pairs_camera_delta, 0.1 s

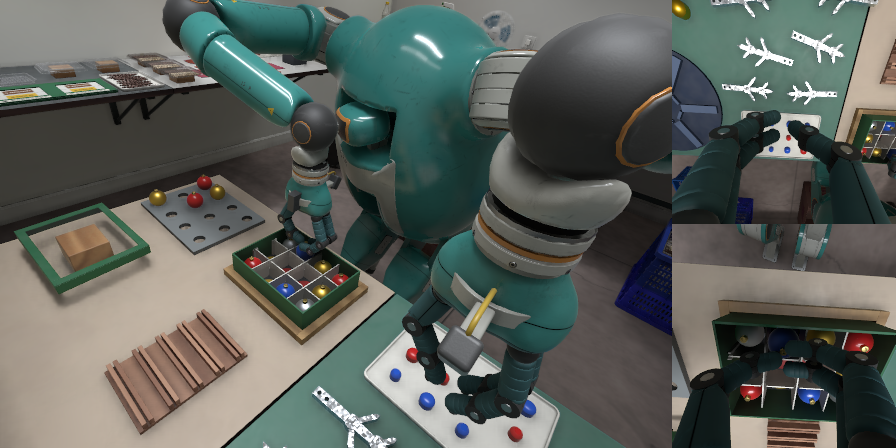R -61 42 662, -12 81 57, 80 42 -42, 1, tips 0 -10 129, 12 9 130, -12 6 130. L 99 134 297, -10 81 57, -74 -45 51, 7, tips 0 13 146, 12 -12 147, -12 -12 146. Base. Camera 478, 10 -81 -58

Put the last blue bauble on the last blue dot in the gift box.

R: position x=-1 y=+10 z=+7 rotation rx=-0.1 ry=+0.0 rz=+0.0 grip=-1 thumb thumb_x=+0 thumb_y=+1 thumb_z=-1 index index_x=+0 index_y=-3 index_z=-2 middle middle_x=+0 middle_y=+1 middle_z=+0 | L: position x=+0 y=+0 z=+0 grip=-1 thumb thumb_x=+0 thumb_y=+0 thumb_z=+0 index index_x=+0 index_y=+0 index_z=+0 middle middle_x=+0 middle_y=+0 middle_z=+0 | base forward=+0 left=+0 turn_left=+0.0
